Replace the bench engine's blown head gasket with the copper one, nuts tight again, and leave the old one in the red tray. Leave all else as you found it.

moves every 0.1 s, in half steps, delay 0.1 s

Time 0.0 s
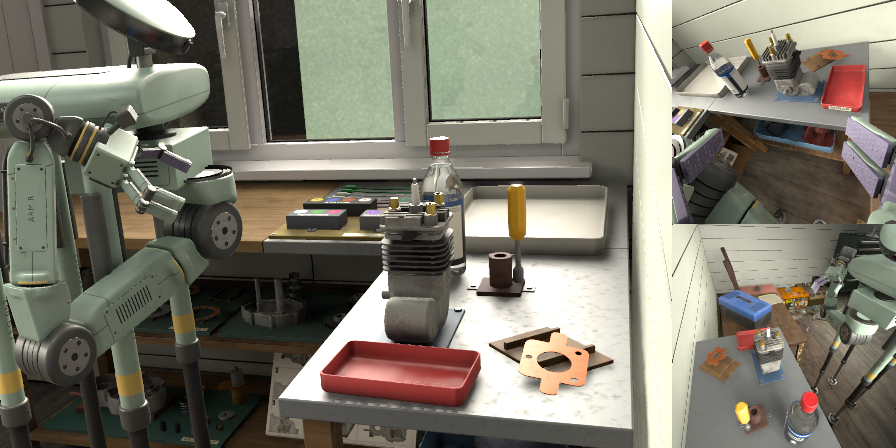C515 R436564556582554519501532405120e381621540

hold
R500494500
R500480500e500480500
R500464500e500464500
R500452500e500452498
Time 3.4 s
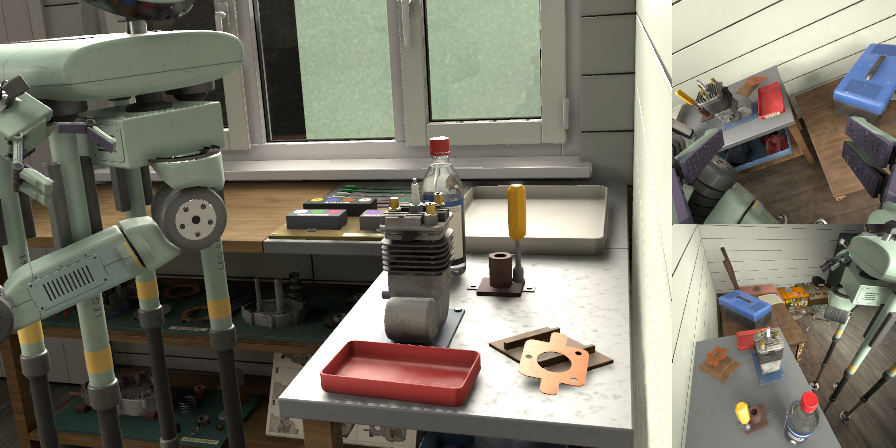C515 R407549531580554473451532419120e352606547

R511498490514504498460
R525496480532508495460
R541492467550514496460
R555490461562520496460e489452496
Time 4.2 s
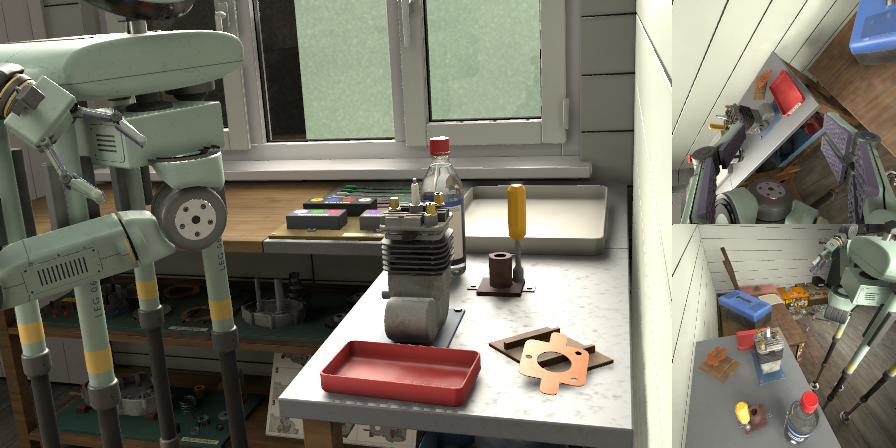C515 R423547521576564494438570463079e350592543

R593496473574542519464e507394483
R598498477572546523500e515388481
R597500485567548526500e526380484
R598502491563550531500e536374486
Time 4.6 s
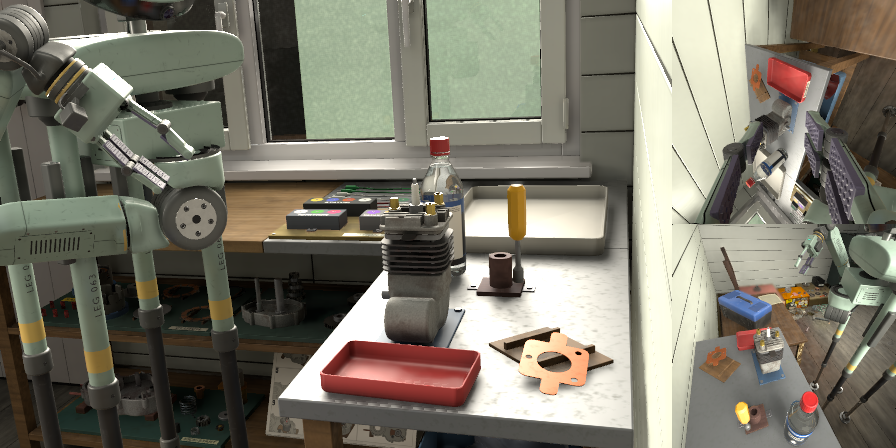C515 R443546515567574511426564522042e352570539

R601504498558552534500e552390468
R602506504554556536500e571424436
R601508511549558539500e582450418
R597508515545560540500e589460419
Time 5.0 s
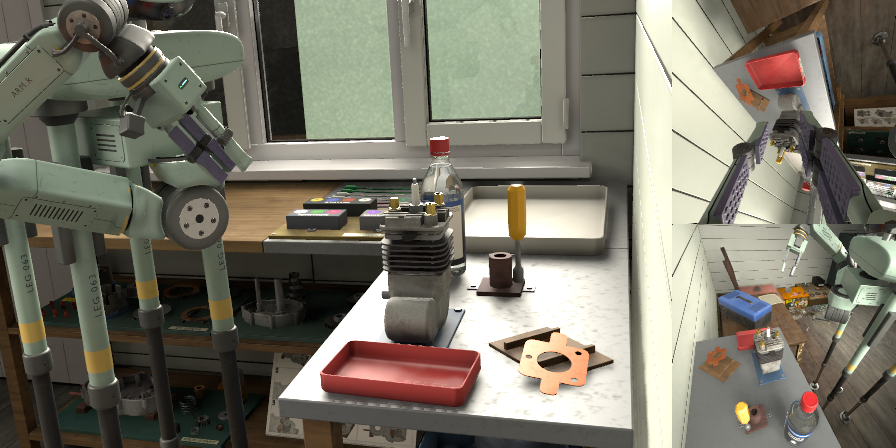C515 R463547515553582522432525569034e363548531

R586508521536556537500e583464434
R553506514520536523500e551478464
hold
hold
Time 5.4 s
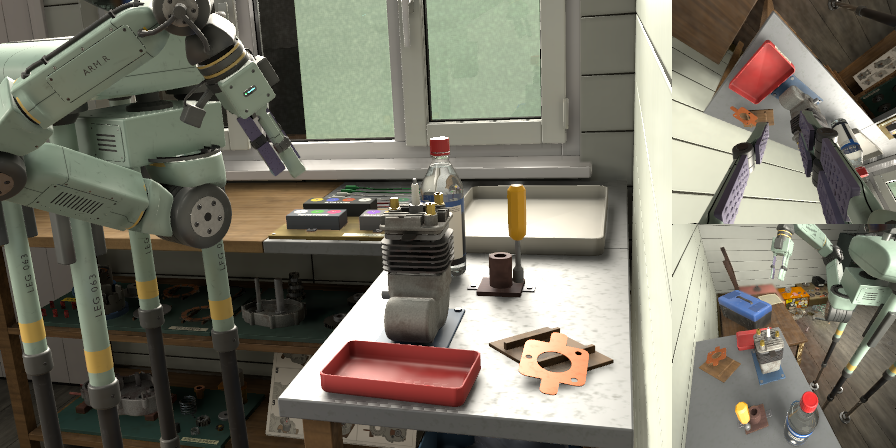C515 R480549518540588527460490591034e379540518

hold
hold
hold
Re506516487
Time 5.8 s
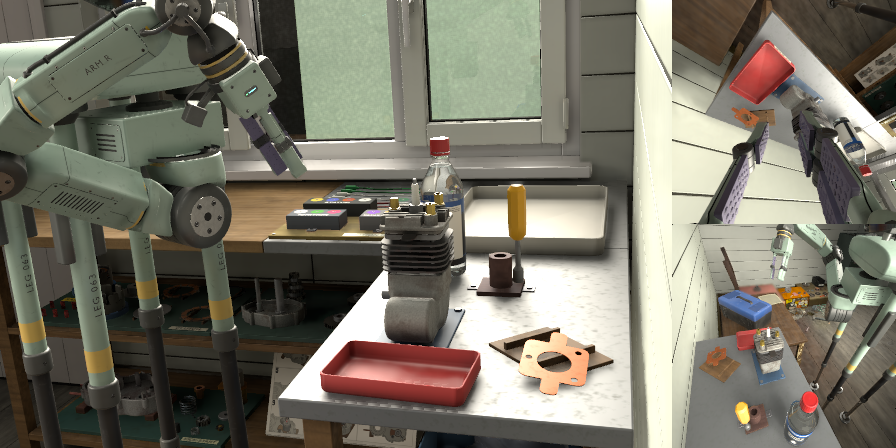C515 R480549518541588526461490592034e379540518

Re514530472
R502500500e519534467
R509502503503506506500e519514477
R517506505508516511500e524500482
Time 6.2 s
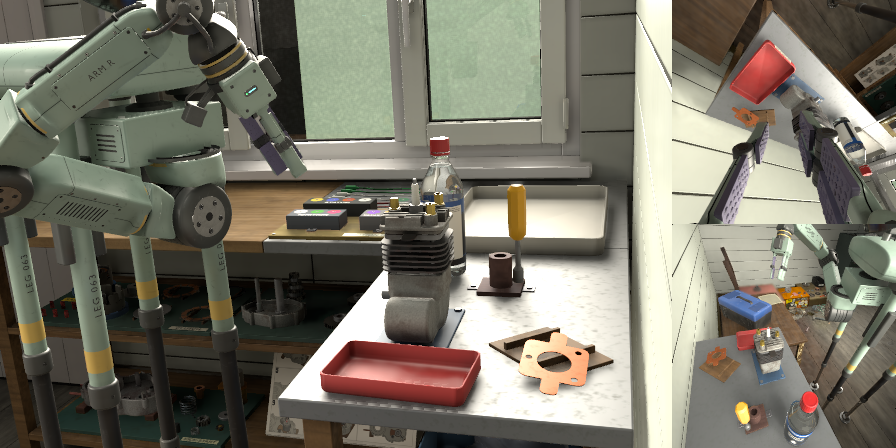C515 R480549518541588526461490592034e381545514

R530508508513528518500e537488480
R542512510516538524500e555486473
R553514514517546530500e568484467
R560516521517552532500e580484465
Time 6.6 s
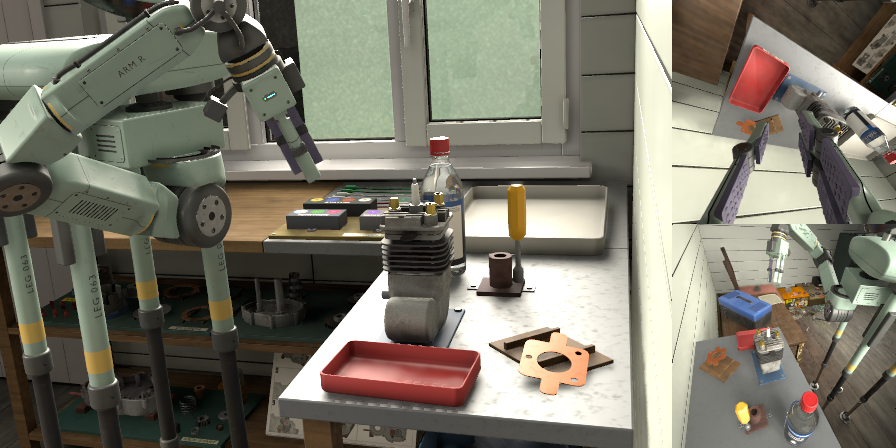C515 R487551520533590527485477596034e389544509

R563516525515556534500e586486466
R563516529513558532500e591486472
R562514533509560531500e585476485
R562514537505562532500e586476491
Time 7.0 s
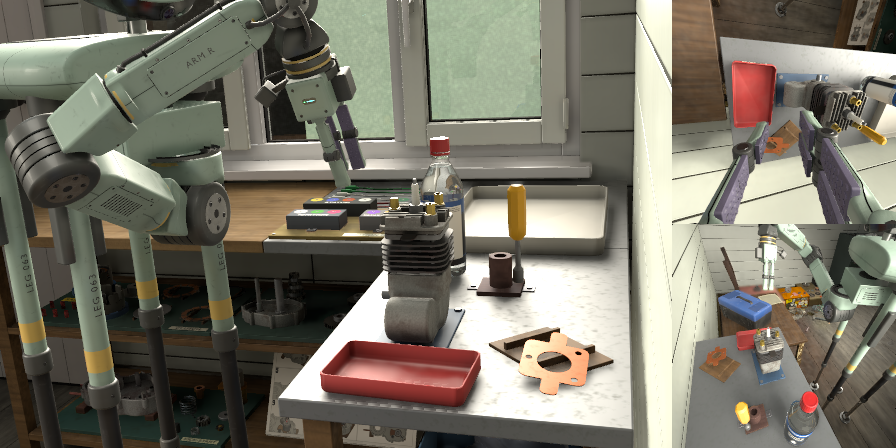C515 R500554525521594525529469591034e407541503

R563512541503564530500e594482491
R561512543500562526500e596492491
R560512545495564523500e591486500
R558512550493564521500e589482511
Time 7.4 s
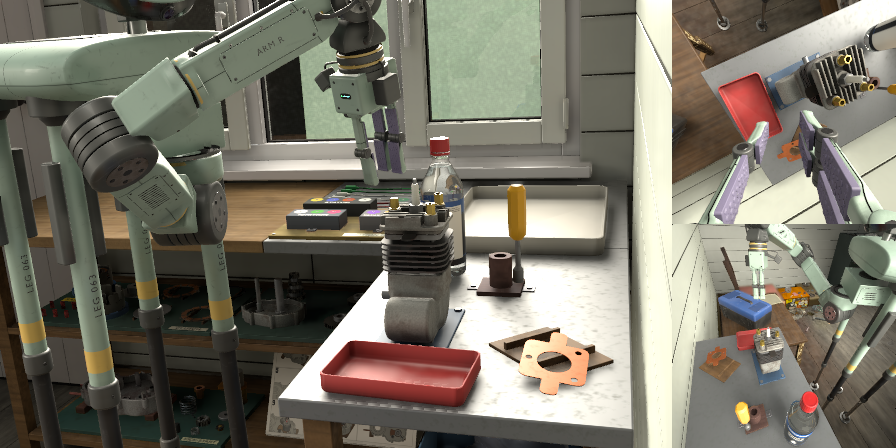C515 R513557534510598519572480567034e426537501

R555510556493564519500e591486514
R554510560491566518500e596494516
R549508557490562512500e582486522
R543506554489556508500e571484525
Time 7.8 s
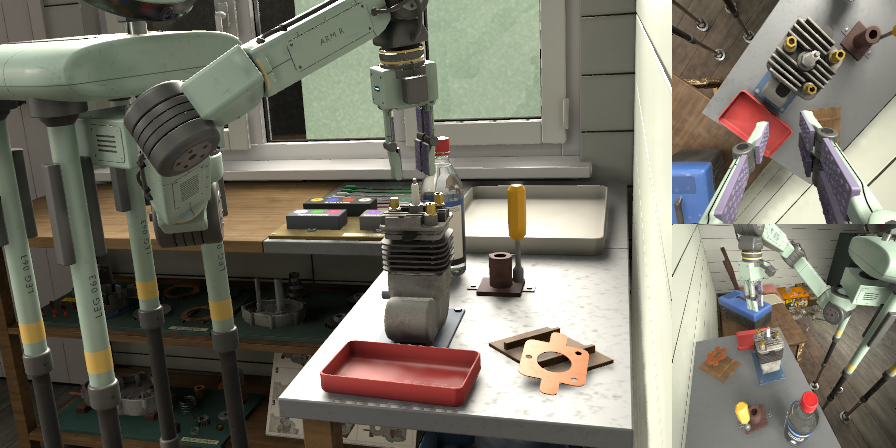C515 R525559546503600509596495528034e446534504

R534504549491548505500e562492523
R527504540492538503500e553500518
R519502529494528501500e537498515
R511502519496518501500e520494511
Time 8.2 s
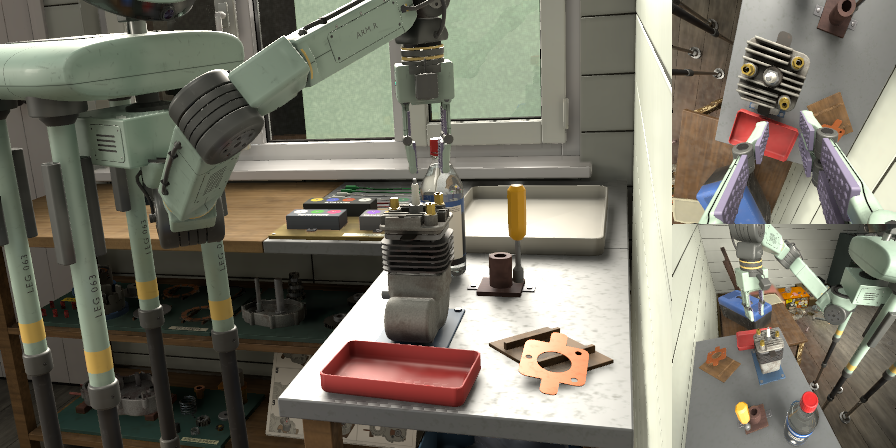C515 R532560556500600501600500494034e461532510

R505500509498510500500
R503500504
hold
R498500500500500500500
R498500500500500500489
